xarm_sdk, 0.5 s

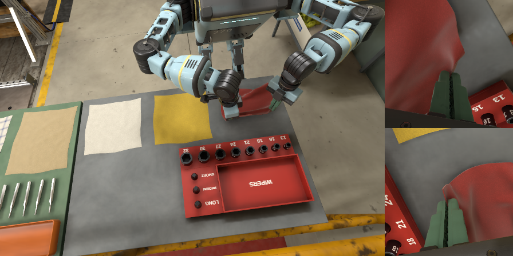R 582 -110 79, 2 16 -99, -100 0 -2, 2. L 566 71 74, 14 -13 -98, 80 61 3, 2. Base. Camera 930 -270 775, -42 0 -91, 13 99 -6
right.set_servo_cartesian([581.9, -110.3, 78.7, -178.8, 9.1, -89.9])
right.set_gripper_position(15)
left.set_servo_cartesian([565.8, 71.1, 73.6, 178.3, 10.9, 127.0])
left.set_gripper_position(16)
base.move(0.0, 0.0, 0.0)

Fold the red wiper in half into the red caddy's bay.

right.set_servo_cartesian([536.2, -111.4, 140.8, -177.9, 9.8, -89.7])
right.set_gripper_position(0)
left.set_servo_cartesian([524.6, 72.6, 134.1, 177.0, 11.5, 124.3])
left.set_gripper_position(0)
